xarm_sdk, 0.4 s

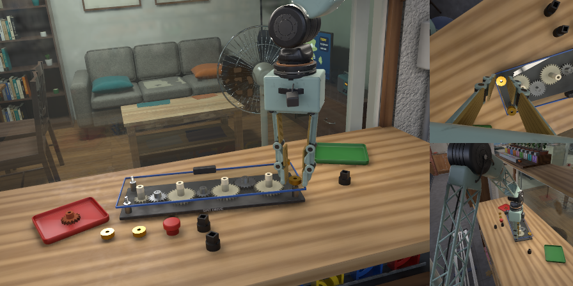R 557 441 72, 0 0 -100, 61 80 0, 37. Base. Camera -226 816 495, 91 -22 -36, -26 -96 -7
arm.set_servo_cartesian([557.1, 440.6, 72.1, -180.0, 0.0, 142.7])
arm.set_gripper_position(177)
base.move(0.0, 0.0, 0.0)

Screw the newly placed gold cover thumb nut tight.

arm.set_servo_cartesian([557.3, 440.5, 72.1, -180.0, 0.0, 164.2])
base.move(0.1, -0.1, 0.0)
